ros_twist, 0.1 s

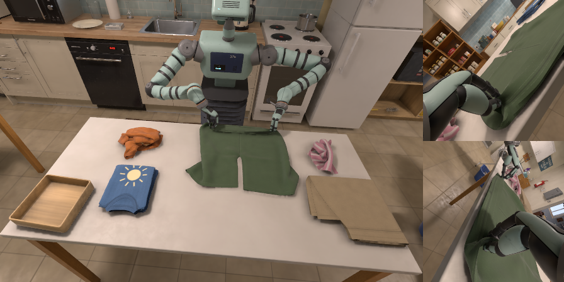R 452 -53 849, 21 0 -98, 27 96 6, 0, tips 13 33 105, 18 44 105, 5 45 105. L 450 272 851, 33 -10 -94, -90 26 -35, 0, tips 13 -39 102, 19 -47 106, 2 -44 104. Base. Camera 1355 -2 1610, -72 -4 -70, -8 100 2

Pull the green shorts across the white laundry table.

right_twist: {linear: {x: -0.031, y: -0.009, z: 0.020}, angular: {x: 0.00, y: 0.18, z: 0.09}}
right_gripper: {position: 0.000}
right_thumb: {thumb_x: 0.000, thumb_y: 0.000, thumb_z: 0.000}
right_index: {index_x: 0.000, index_y: 0.000, index_z: 0.000}
right_middle: {middle_x: 0.000, middle_y: 0.000, middle_z: 0.000}
left_twist: {linear: {x: -0.031, y: 0.002, z: 0.019}, angular: {x: 0.09, y: 0.18, z: -0.17}}
left_gripper: {position: 0.000}
left_thumb: {thumb_x: 0.000, thumb_y: 0.000, thumb_z: 0.000}
left_index: {index_x: 0.000, index_y: 0.000, index_z: 0.000}
left_middle: {middle_x: 0.000, middle_y: 0.000, middle_z: 0.000}
cmd_vel: {linear: {x: 0.000, y: 0.000}, angular: {z: 0.00}}
